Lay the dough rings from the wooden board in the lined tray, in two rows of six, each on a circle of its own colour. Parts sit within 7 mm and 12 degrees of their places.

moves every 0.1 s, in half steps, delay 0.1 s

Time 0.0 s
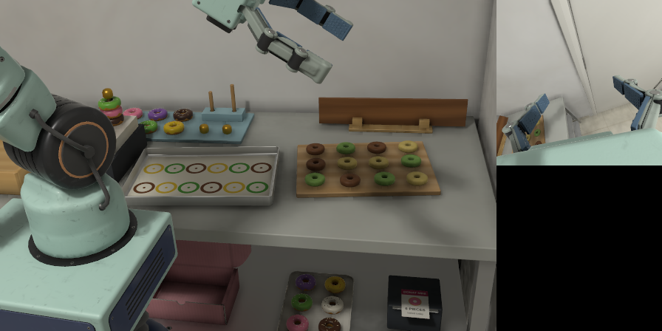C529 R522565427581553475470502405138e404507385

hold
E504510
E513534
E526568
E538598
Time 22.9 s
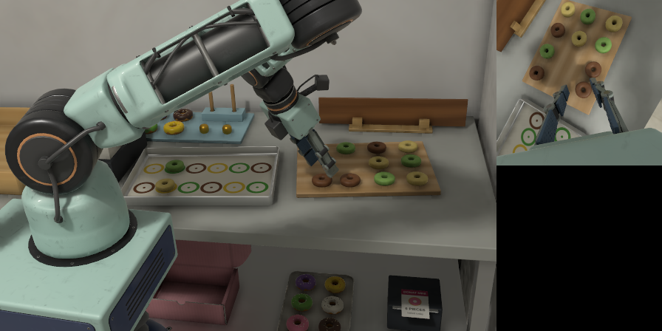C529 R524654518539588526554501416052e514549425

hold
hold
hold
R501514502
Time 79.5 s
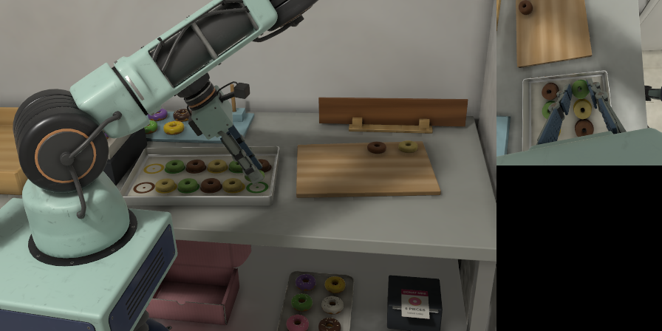C529 R489657522547588502505500400037e506553460

R504526500
R504528500
R502520499500500500515e507518501
R500512500
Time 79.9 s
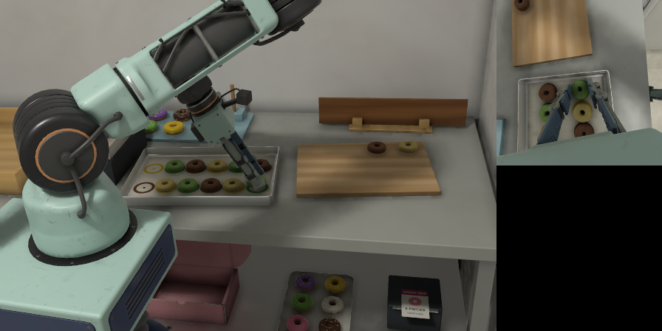C529 R490661522547588502505500400037e507556462

R500504500
hold
hold
hold
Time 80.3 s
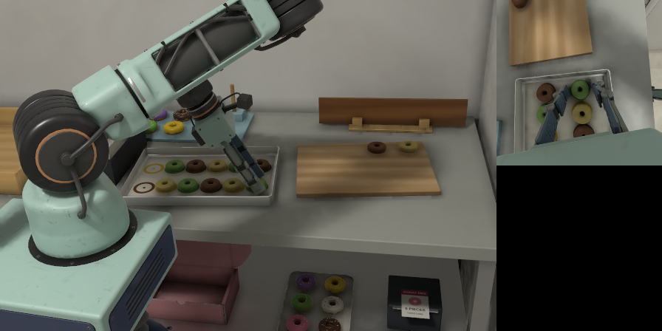C529 R490662522547588502504500400052e507557462

R500488500
R503474501
R516456505500498500500
R534448509500494500500e503468467
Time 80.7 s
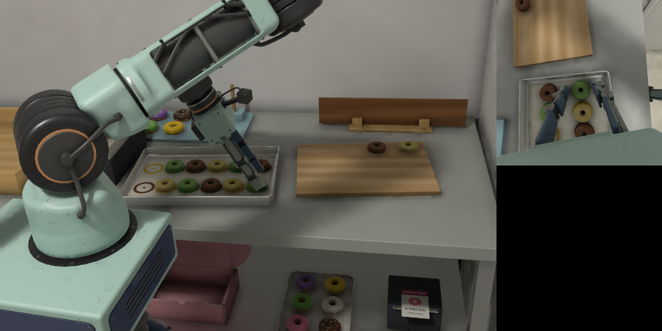C529 R491657522547588502505500400052e506553459

R562454520502486499500e512476453
R585470525502478499500e518488448
R600484531502474499500e520496447
R602494531501472497500e519504454
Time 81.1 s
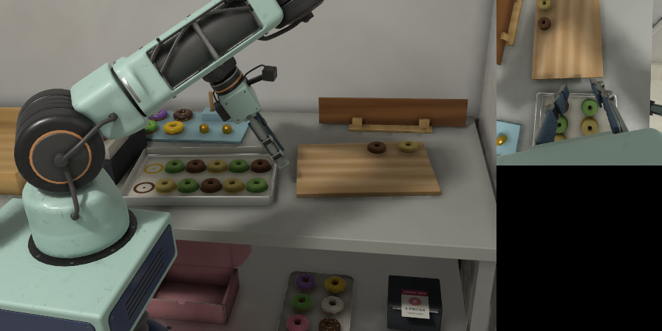C529 R508650527546588509519500402052e510549449

R604498531503472496500e519512459
R602498531503472496500e518516461
R602500531503472496500e517518464
R600502531503472496500e517522471
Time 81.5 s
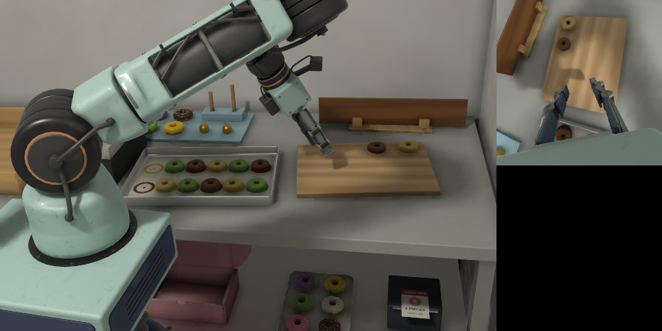C529 R530649534545587519539500408052e513553441

R602500531503470496500e517526476
R602500531504470498500e517532480
R602502531504472498500e515538490
R600504531503472496500e513544495
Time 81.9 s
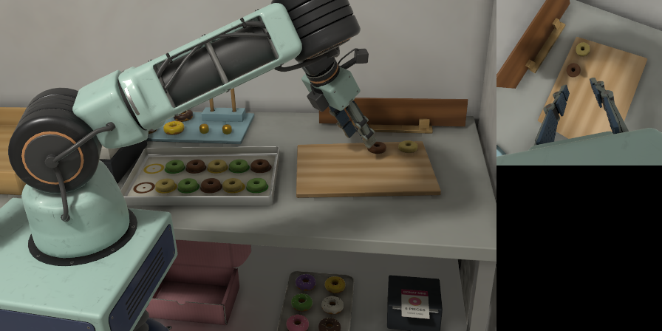C529 R552649541541587530558501419052e517559437

R593508531503472496500e512548501
R587510529503472496500e511554503
R573516523503472496500
R555520519503474496500
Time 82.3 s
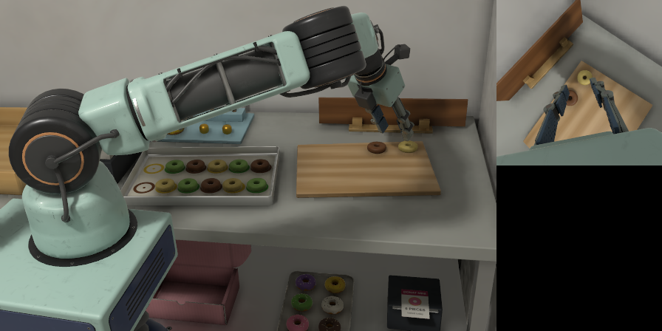C529 R571651547535586538574500433052e519570439

R534520514504482498500
R517518507502488499500
R506510503
hold
